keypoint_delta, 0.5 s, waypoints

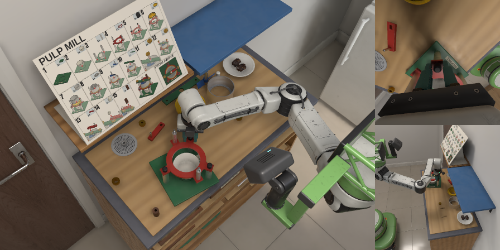R 14 1230 711, -1 100 -1, 100 0 -6, 29. Base. Camera 1359, 0 85 53, 100 0 0

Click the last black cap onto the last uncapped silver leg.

R501492501499500500499500500 B500500500
